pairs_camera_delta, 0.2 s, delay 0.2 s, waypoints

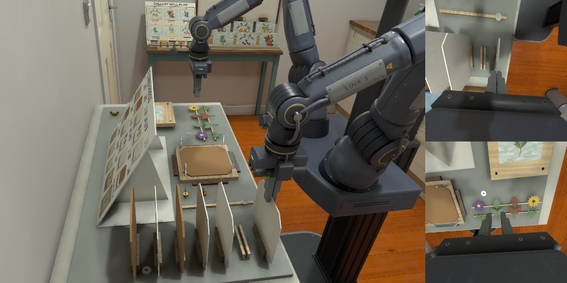R -57 -179 1208, -7 84 53, -18 -53 83, 20. L 128 120 747, -7 84 53, 98 -4 19, 1. Base. Camera 656, 7 -84 -53

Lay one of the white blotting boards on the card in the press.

R: position x=+0 y=+0 z=+1 rotation rx=+0.2 ry=-0.6 rz=-0.7 | L: position x=+1 y=-17 z=-9 rotation rx=-0.3 ry=+0.0 rz=+0.2 grip=-1 | base forward=+0 left=+0 turn_left=+0.0
